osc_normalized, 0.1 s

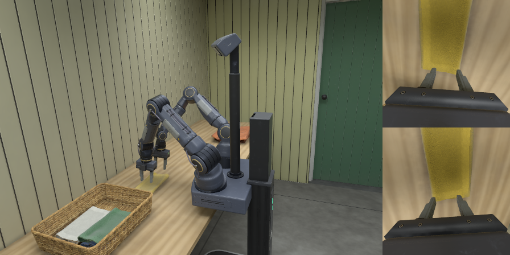R 495 -118 886, 10 1 -100, 99 5 10, 52. L 487 67 885, 9 1 -100, -99 -4 -9, 50. Base. Camera -350 1312 1612, 38 -88 -28, -92 -38 -5

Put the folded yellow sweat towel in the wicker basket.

[-0.043, 0.002, -0.034, 0.000, -0.016, 0.000, 0.05, -0.048, -0.003, -0.030, 0.000, -0.016, 0.001, 0.04, 0.000, 0.000, 0.000]
